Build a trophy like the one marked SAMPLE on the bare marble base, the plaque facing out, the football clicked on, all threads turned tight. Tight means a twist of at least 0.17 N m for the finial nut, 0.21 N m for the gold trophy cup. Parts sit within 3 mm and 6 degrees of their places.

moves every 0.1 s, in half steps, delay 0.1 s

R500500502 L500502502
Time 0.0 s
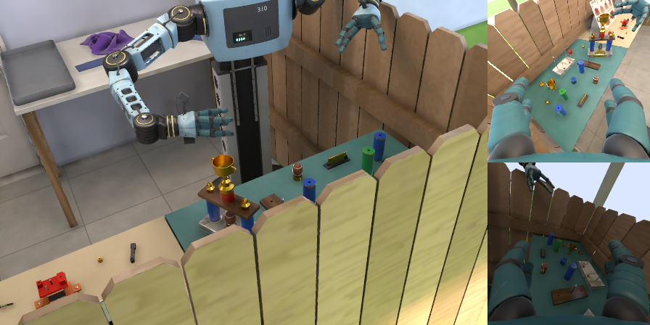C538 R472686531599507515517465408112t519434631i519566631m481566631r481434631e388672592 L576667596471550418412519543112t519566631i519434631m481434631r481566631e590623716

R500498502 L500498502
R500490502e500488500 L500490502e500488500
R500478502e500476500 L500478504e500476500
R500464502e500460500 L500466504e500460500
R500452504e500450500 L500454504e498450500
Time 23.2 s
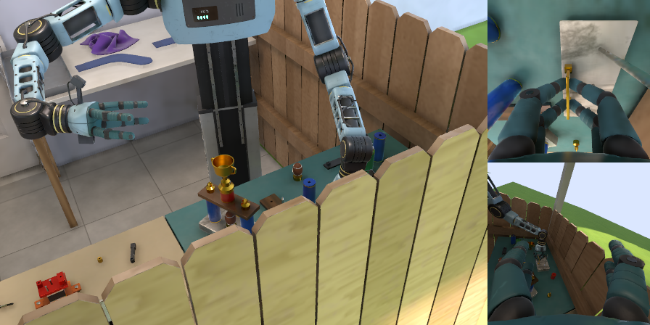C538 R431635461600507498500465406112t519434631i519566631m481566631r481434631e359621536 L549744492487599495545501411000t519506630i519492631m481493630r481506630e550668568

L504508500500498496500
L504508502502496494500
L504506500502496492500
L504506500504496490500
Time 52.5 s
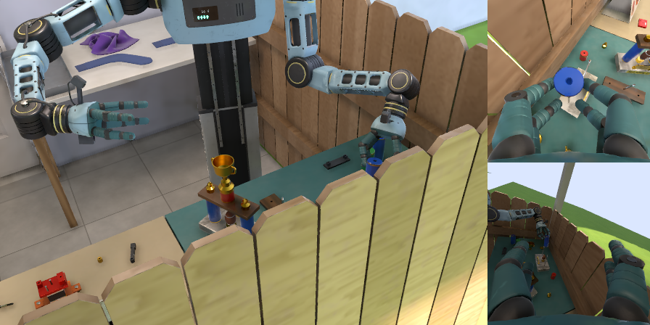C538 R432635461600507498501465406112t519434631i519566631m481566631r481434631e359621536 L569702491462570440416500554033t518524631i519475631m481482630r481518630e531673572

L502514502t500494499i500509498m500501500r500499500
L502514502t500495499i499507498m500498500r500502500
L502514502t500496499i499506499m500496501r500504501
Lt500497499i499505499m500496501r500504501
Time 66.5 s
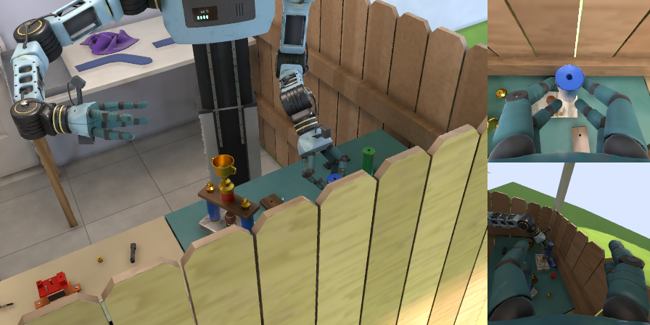C538 R431635461600507498500465406112t519434631i519566631m481566631r481434631e359621536 L537701478533570437411500454033t518525631i519476631m481483630r481517630e521676589

L500514504t500497499
L502514502
L502514502t500496499i499508498m500501500r500499500
L502512502t500493499i499511498m500504499r500496499
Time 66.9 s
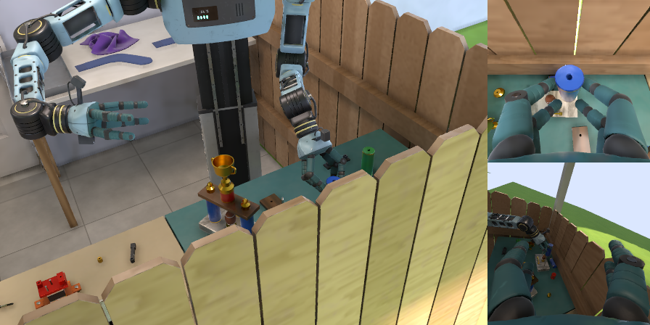C538 R432635461600507498500465406112t519434631i519566631m481566631r481434631e359621536 L537704479532570437411500454033t518525631i519476631m481482630r481518630e522676590

Lt500492498i499513497m500506498r500494498
hold
Lt500494499i499510498m500501500r500499500
Lt500495499i499508498m500497501r500503501
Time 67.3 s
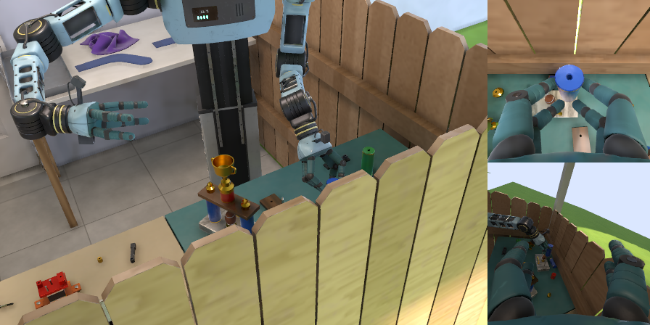C538 R432635461600507498501465406112t519434631i519566631m481566631r481434631e359621536 L537705479532570437411500454032t518525631i519476631m481487629r481513629e522676590

Lt500496499i499507498m500496501r500504501
L502506502t500497499i499505498m500495501r500505501
L502528502i499505499m500496501r500504501
L502554502i499506499m500498501r500502501e508502502
L502574504t500494499i499510497m500503499r500497499e510502502
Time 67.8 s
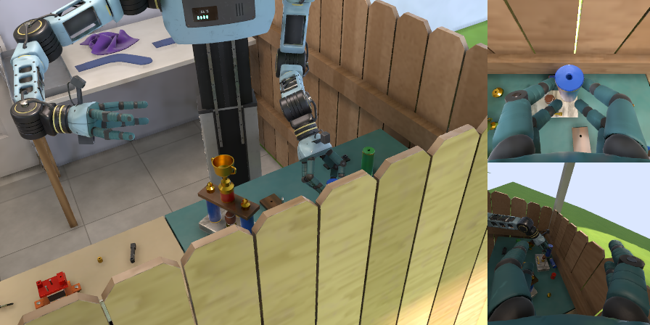C538 R431635461600507498500465406112t519434631i519566631m481566631r481434631e359621536 L537706479532570437411500454033t518525631i519476631m481482630r481518630e522676590

L502582504t500492498i499514496m500508498r500492498
L502584504498500502500i499514496m500507498r500493498
L500584504i499512497m500503499r500497499
L502586504t500494499i499510497m500498500r500502500
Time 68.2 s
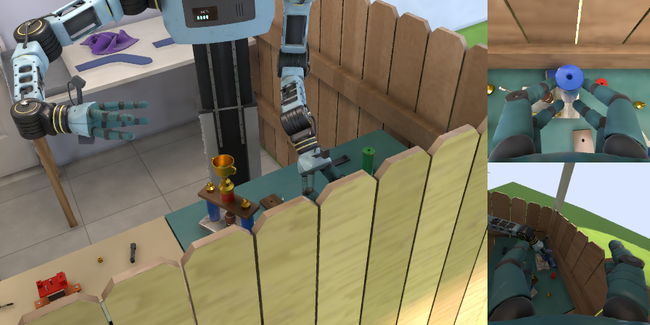C538 R432635461600507498500465406112t519434631i519566631m481566631r481434631e359621536 L537718479533570437411500454032t518525631i519477631m481487629r481513629e523676590

L502582502t500495499i499508498m500496501r500504501
L502564502t500496500i499506499m500495502r500505502
L502544502i499505499
Li499506498
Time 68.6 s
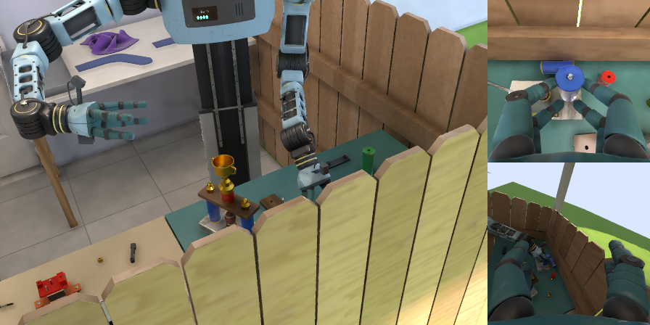C538 R431635461600507498500465406112t519434631i519566631m481566631r481434631e359621536 L537731479532570436411499454032t518525631i519477631m481484629r481515629e522676589

Li499506499
Lt501496499i499505499m500498500r500502500
Lt501497499i499504499
Li499504499m500498500r500502500
Lt500497499i499504499
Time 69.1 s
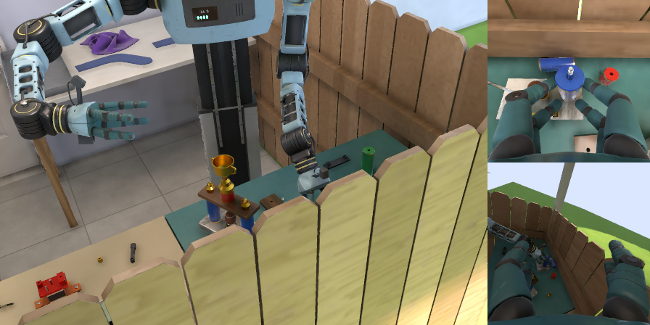C538 R431635461600507498500465406112t519434631i519566631m481566631r481434631e359621536 L537733479532570436411499454033t519526631i519476631m481481630r481519630e522676588

Lt500498500i500502500
Lt500499500i500500501m500501500r500499500
Lt500502500i500498500m500499500r500501500
Lt500504500i500496500m500496500r500504500
Lt500510499i500489499m500487500r500513500
L502504502t500517500i500483500m500479501r500521501
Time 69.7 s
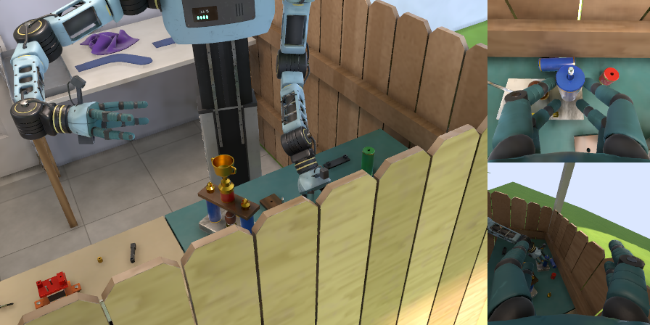C538 R431635461600507498500465406112t519434631i519566631m481566631r481434631e359621536 L537733479532570436411499454037t519528631i519474632m481480630r481520630e522676588

Lt500512500i500486500
Lt500506500i500492500r500512500
hold
hold
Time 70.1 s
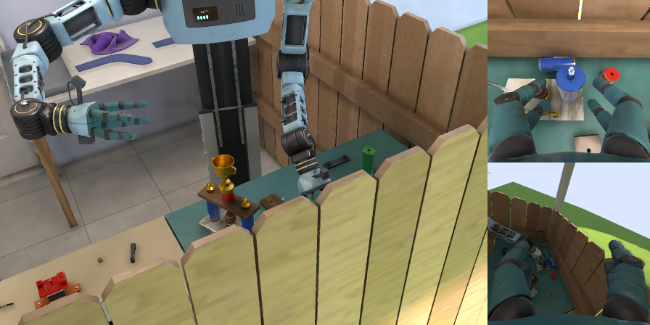C538 R431635461600507498500465406112t519434631i519566631m481566631r481434631e359621536 L537734479532570436411499454067t519542631i519459631m481461632r481539631e522676588

L492492512498500502500e502500512
L475478530498502504500m500499500e495500534
L461468547500506516500e499502554
L453464555501512536500e519502564
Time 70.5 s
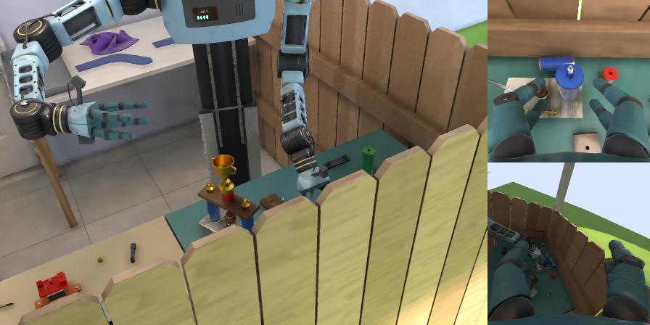C538 R432635460600507498501465406112t519434631i519566631m481566631r481434631e359621536 L536732480531570436411498454068t519542631i519458631m481459631r481542631e522676590

L447466563499516552500e537500575
L437466573491520562500e548492589
L426472583495516556500e534486589
L416480592507510544500e505484578
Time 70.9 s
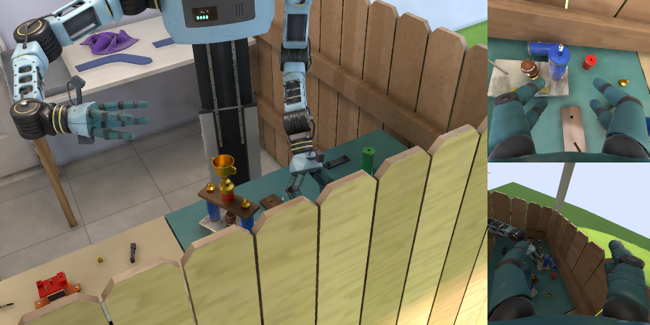C538 R431635461600507498501465406112t519434631i519566631m481566631r481434631e359621536 L527727490510574434411477461068t519543631i519458631m481458631r481542631e526676602

L418494586529502527500e477490540
L431508569548500513500
L449520547562498503500
L467528527570498495500
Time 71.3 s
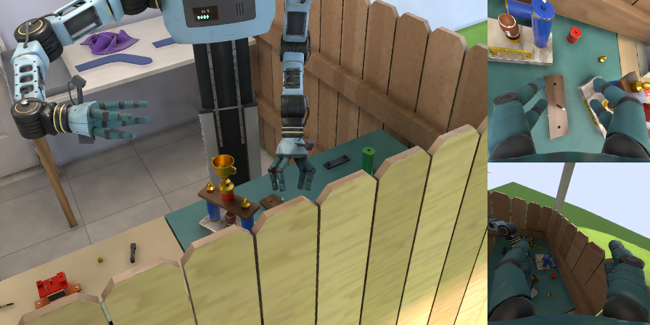C538 R432635461600507498501465406112t519434631i519566631m481566631r481434631e359621536 L514725504493581442415464460068t519543631i519458631m481458631r481542631e525674612

L480532514574498493500
L490530506574498491500
L496532502564500491500
L498536500548500493500e500496406
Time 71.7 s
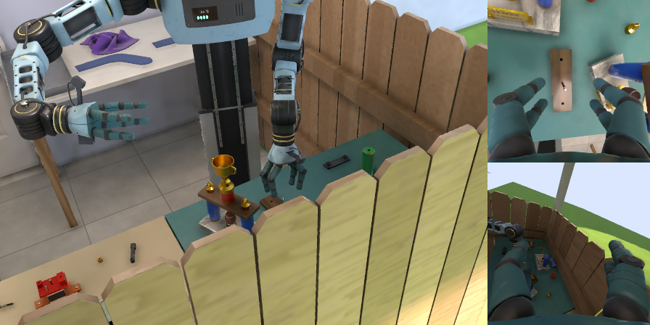C538 R432635460600507498500465406112t519434631i519566631m481566631r481434631e359621536 L509730508496597477415485449068t519543631i519458631m481458631r481542631e519676597

L500534500530500495500e511496438
L502522502e513498466
hold
hold
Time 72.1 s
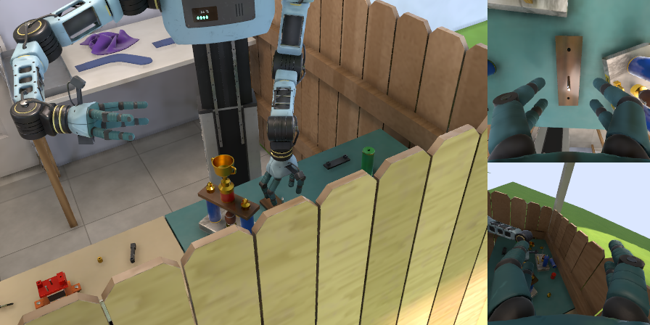C538 R431635460600507498500465406112t519434631i519566631m481566631r481434631e359621536 L509735508500600499415499447068t519543631i519458631m481458631r481542631e519675585

hold
hold
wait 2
L502520500
L502538500
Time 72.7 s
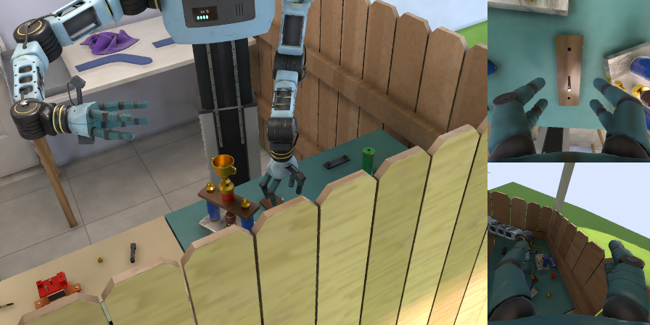C538 R431635461600507498500465406112t519434631i519566631m481566631r481434631e359621536 L509736508500600500415500447068t519543631i519458631m481458631r481542631e520675584

L500558500502500500500
L500566502
L500572502
L502570504
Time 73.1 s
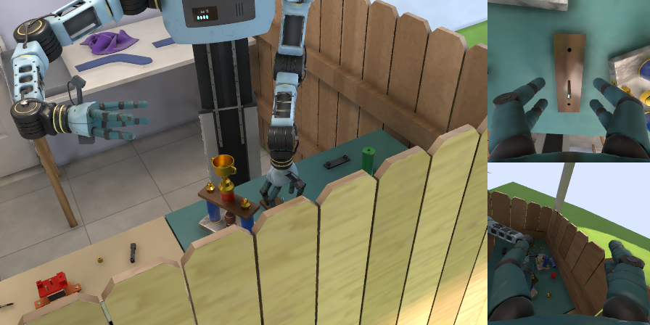C538 R432635461600507498500465406112t519434631i519566631m481566631r481434631e359621536 L509743508500600501415500447068t519543631i519458631m481458631r481542631e520675582

L502562502498500500500
L502550502
L502532502
hold
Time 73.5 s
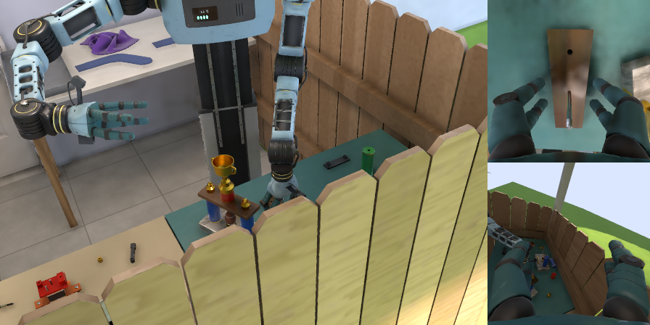C538 R432635461600507498500465406112t519434631i519566631m481566631r481434631e359621536 L509754508500600501415501447068t519543631i519458631m481458631r481542631e520675579

hold
hold
hold
Lt500494500i500505500m500505500r500495500
Lt500490500i500510500m500510500
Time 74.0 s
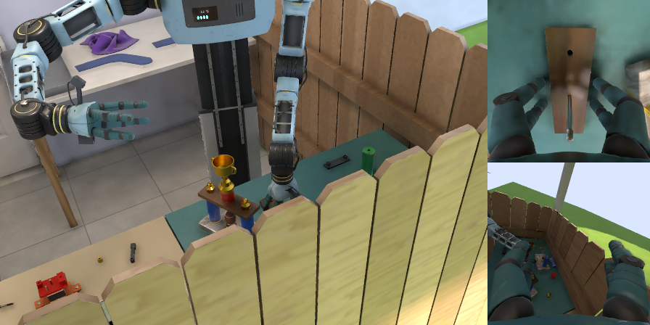C538 R431635461600507498500465406112t519434631i519566631m481566631r481434631e359621536 L509755508500600500415500447068t519543631i519458631m481458631r481542631e520675579

Lt500495500i500505500m500504500r500495500
Lt500495500i500505500m500504500r500495500
Lt500501500i500503500m500503500r500495500
Lt500496499i500506499m500506499r500495500
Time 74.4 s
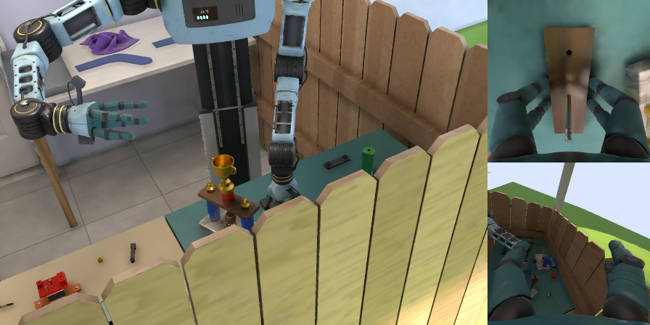C538 R431635461600507498500465406112t519434631i519566631m481566631r481434631e359621536 L509755508500600500415500447054t519535631i519465631m481464632r481537631e520675579

Lt500488498i500519496m500518496r500483497
Lt500479495i500530491m500530491r500471492
Lt500478494i500533489m500532489r500468490
Lt500481495i500529491m500529491r500471492
L500496502500502500500t500484497i500526493m500525493r500475494
L502472502500506500500t500486497i500523494m500523494r500478495
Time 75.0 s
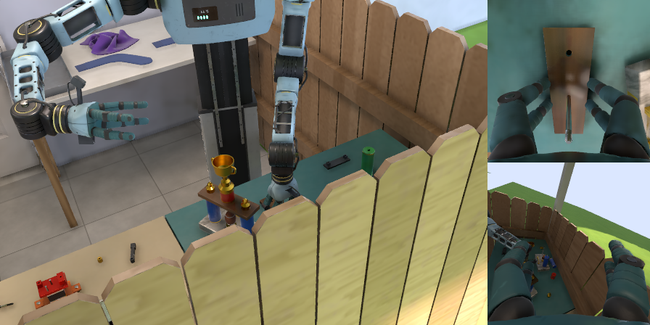C538 R431635461600507498501465406112t519434631i519566631m481566631r481434631e359621536 L509756508500600500415500447050t519533630i519467631m481467631r481533631e520675579

L508444500500516500500t500487498i500522495m500521495r500480496
L528422495500542500500i500520495m500520495r500481496
L548412495500570500500t500488498m500519496e556506509
L564416493500590500500i500520496
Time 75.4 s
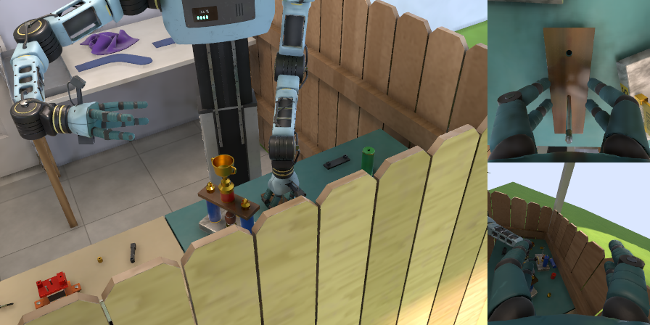C538 R431635461600507498501465406112t519434631i519566631m481566631r481434631e359621536 L510748508500600500411500455050t519533631i519467631m481467631r481534631e521675581

L570424491500602500500t500487498
L570432491502606500500
L570436491502608500500
L568438491502608500500
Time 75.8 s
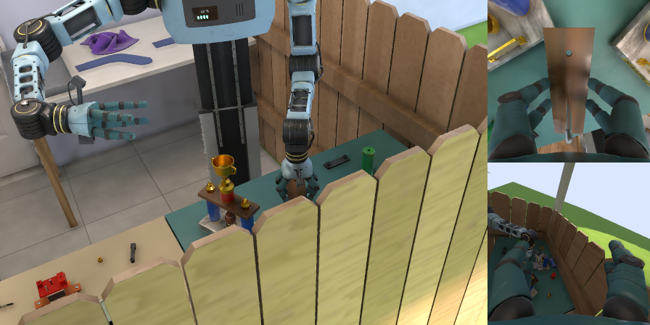C538 R432635461600507498501465406112t519434631i519566631m481566631r481434631e359621536 L521735506500600499400501507050t519533631i519467631m481467631r481534631e533676582

L570438491502608500500
L574436491502606500500
L576436491502600500500
L572440491502582500500
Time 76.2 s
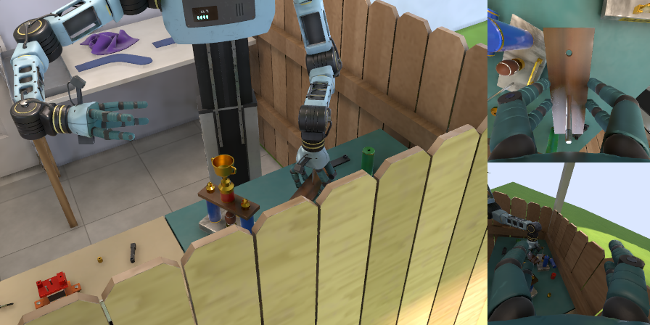C538 R431635461600507498500465406112t519434631i519566631m481566631r481434631e359621536 L531725504501600500422501563050t519533631i519467631m481467631r481534631e547673580

L560448493502562500500
L540466495500536500500
L520482500500518500500
hold
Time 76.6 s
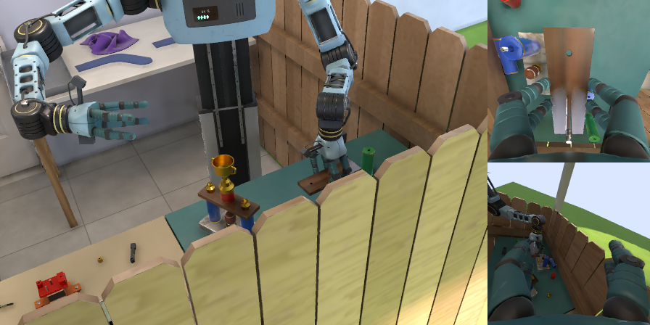C538 R432635461600507498501465406112t519434631i519566631m481566631r481434631e359621536 L542716503501600500452500588050t519533631i519467631m481467631r481534631e557669577

hold
hold
L502502502
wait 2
L508502488
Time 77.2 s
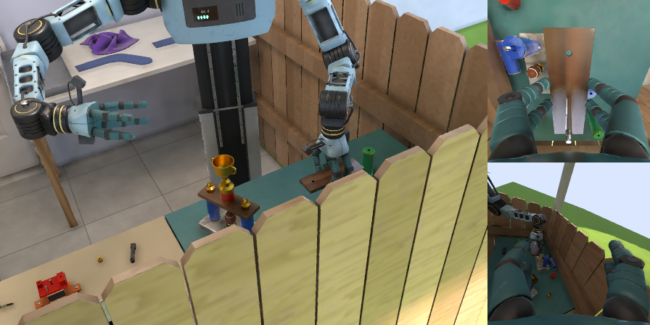C538 R432635461600507498501465406112t519434631i519566631m481566631r481434631e359621536 L542715502501600500455500589050t519533631i519467631m481467631r481534631e558668577

L515502472
L525502452
L533502435
L539502427500502502500
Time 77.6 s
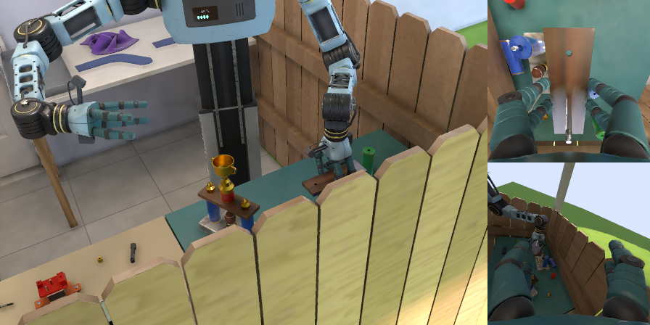C538 R432635461600507498500465406112t519434631i519566631m481566631r481434631e359621536 L544715498501600500455500589050t519533631i519467631m481467631r481534631e558668574

L539500423
L535500433
L527500447
L519504466
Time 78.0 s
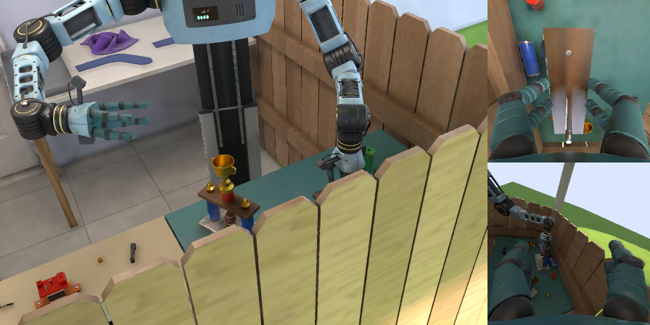C538 R432635460600507498500465406112t519434631i519566631m481566631r481434631e359621536 L550715486500600501455499589050t519533631i519467631m481467631r481534631e556663562

L514510480
L506516490
L504518496
L502518500
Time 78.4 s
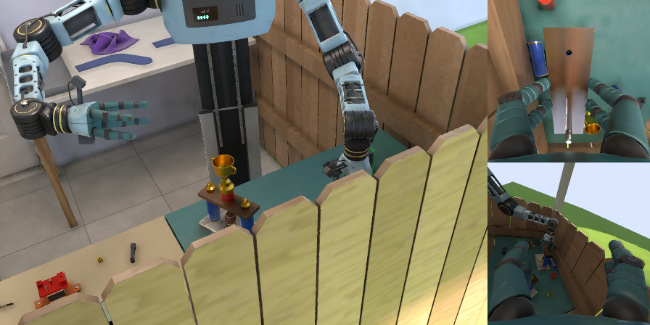C538 R432635461600507498500465406112t519434631i519566631m481566631r481434631e359621536 L553717481500600501455499589050t519533631i519467631m481467631r481534631e556661558

L502516502
L500514504
L500518504
hold
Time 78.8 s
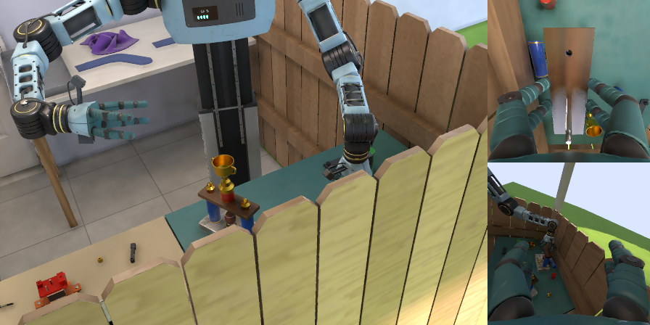C538 R431635461600507498500465406112t519434631i519566631m481566631r481434631e359621536 L553718481500600500455500590050t519533631i519467631m481467631r481534631e555661558

hold
hold
L502506504
L502498504
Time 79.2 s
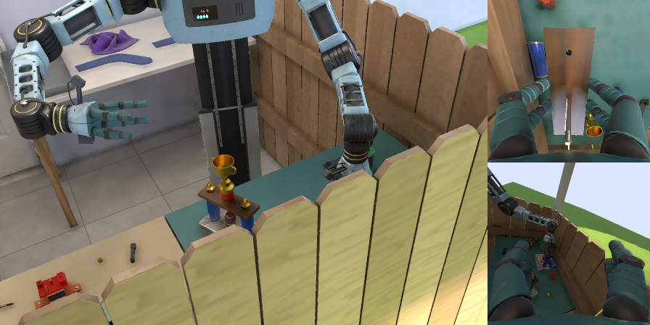C538 R431635461600507498501465406112t519434631i519566631m481566631r481434631e359621536 L553718481500600500456500590050t519533631i519467631m481467631r481533631e555661557

L502498504
L502498504
hold
hold
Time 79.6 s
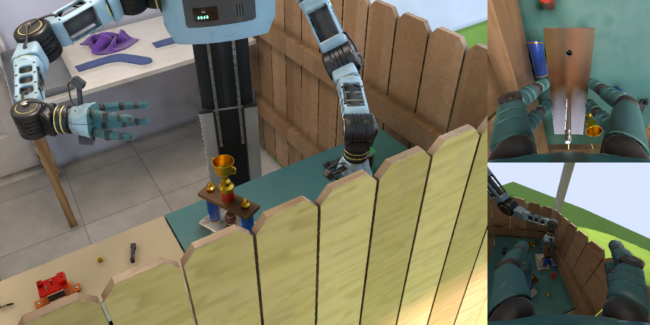C538 R432635460600507498501465406112t519434631i519566631m481566631r481434631e359621536 L553718481500600500456500590050t519533631i519467631m481467631r481534631e555661558

hold
hold
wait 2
L498500500
hold
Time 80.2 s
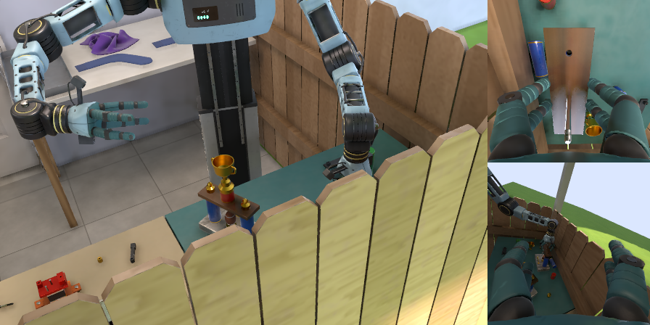C538 R432635461600507498501465406112t519434631i519566631m481566631r481434631e359621536 L553718481500600500455500590050t519533631i519467631m481467631r481534631e555661558

hold
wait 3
L498502502
hold
L500504502
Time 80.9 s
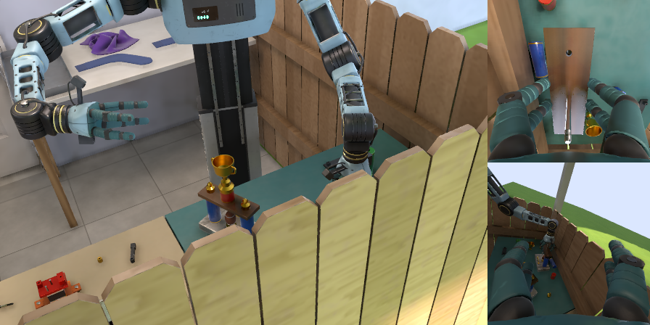C538 R432635461600507498501465406112t519434631i519566631m481566631r481434631e359621536 L552718481500600500455500590050t519533631i519467631m481467631r481534631e555661558

L500506502
L502510502
L500512502
L502514502
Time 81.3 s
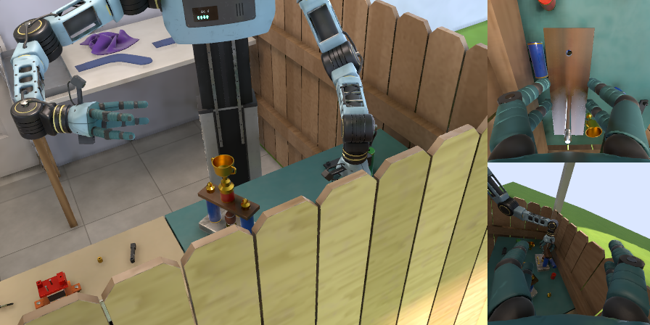C538 R432635461600507498501465406112t519434631i519566631m481566631r481434631e359621536 L552719481500600500455500590050t519533631i519467631m481467631r481534631e555661558

L502512502
hold
hold
hold
L500510502
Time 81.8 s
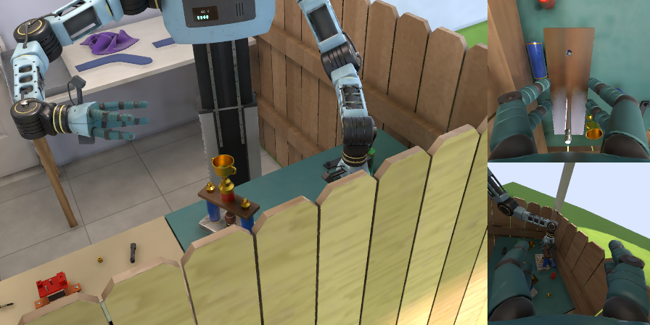C538 R432635461600507498501465406112t519434631i519566631m481566631r481434631e359621536 L552720481500600500455500589050t519533631i519467631m481467631r481534631e554661557

L500520502
L500524502
L502522500
L500514500
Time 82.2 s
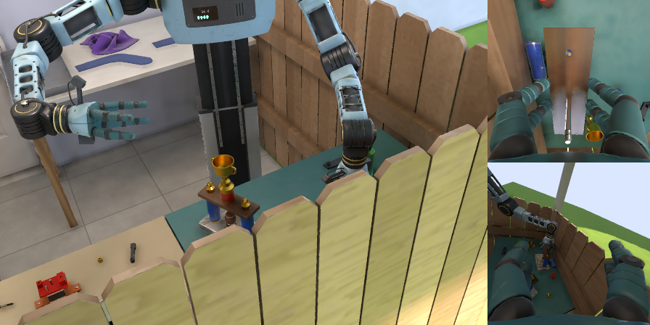C538 R432635461600507498501465406112t519434631i519566631m481566631r481434631e359621536 L552723481500600500455500589050t519533631i519467631m481467631r481534631e554661557

hold
hold
hold
L502500500
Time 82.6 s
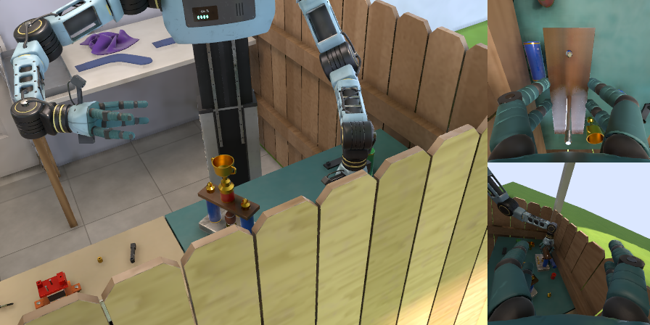C538 R432635461600507498501465406112t519434631i519566631m481566631r481434631e359621536 L552724481500600500455500589050t519533631i519467631m481467631r481534631e553661557

L502494502
L502484502
L500474502
L500454502
L496440506
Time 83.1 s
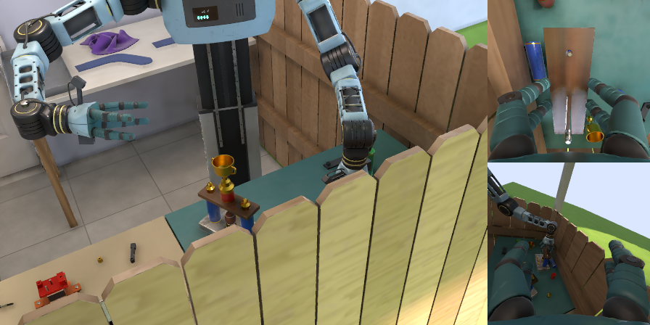C538 R432635460600507498501465406112t519434631i519566631m481566631r481434631e359621536 L552722481500600500455500589050t519533631i519467631m481467631r481534631e554661558

L480436526
L459446551e515514536
L441466573e511526552
L430488585
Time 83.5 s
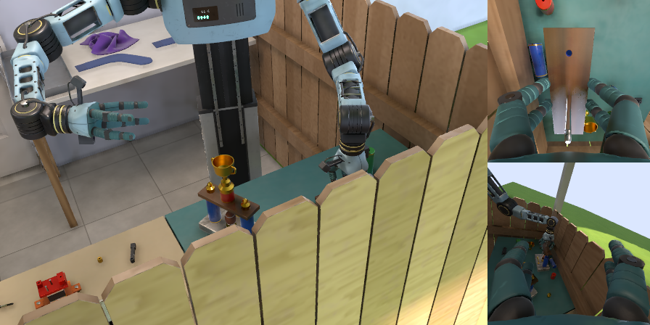C538 R432635460600507498501465406112t519434631i519566631m481566631r481434631e359621536 L550712484500600500455500589050t519533631i519467631m481467631r481534631e556662561

L426510591
L428530589
L434554581
L443574569
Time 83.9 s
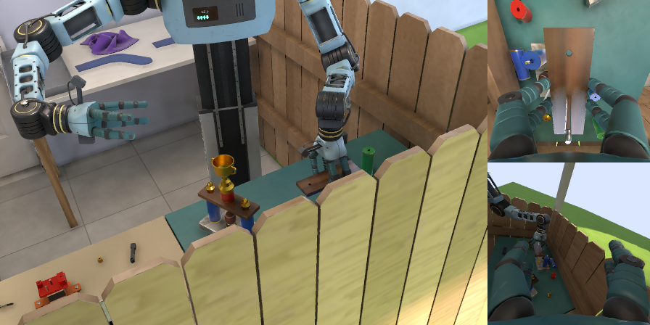C538 R432635461600507498501465406112t519434631i519566631m481566631r481434631e359621536 L538712497500600499455501590050t519533631i519467631m481467631r481534631e556668572

L461594549
L475606532
L488616518
L496618510
